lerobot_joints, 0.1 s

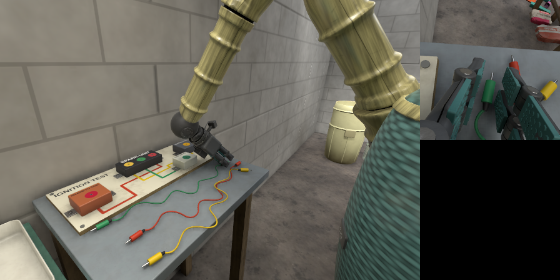R joints 148 -10 5 119 -34 -63 -29, 566 -275 871, -34 -64 -69, -88 47 0, 24. Torso joints 475. Camera 315 400 1221, 39 -85 -36, -91 -42 2
{"j1.pos": 148.1, "j2.pos": -10.1, "j3.pos": 4.5, "j4.pos": 118.9, "j5.pos": -33.8, "j6.pos": -62.9, "j7.pos": -28.6, "grip.pos": 22, "t1.pos": 475.4}

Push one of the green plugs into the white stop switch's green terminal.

{"j1.pos": 148.0, "j2.pos": -10.1, "j3.pos": 4.5, "j4.pos": 118.8, "j5.pos": -33.8, "j6.pos": -62.9, "j7.pos": -28.6, "grip.pos": 13, "t1.pos": 475.3}
